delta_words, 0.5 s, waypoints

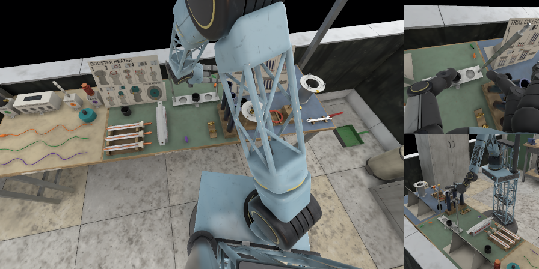R -18 655 728, 27 68 68, 96 -18 -20, 66, tips 0 -46 176, 30 125 157, 0 44 178, -30 122 160. Camera 1688, 0 88 47, 100 0 0

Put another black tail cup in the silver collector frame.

R right 136 up 20 away 5 tipaway 3 tipleft 4 open 1t500500500i500500500m500500500r500503497
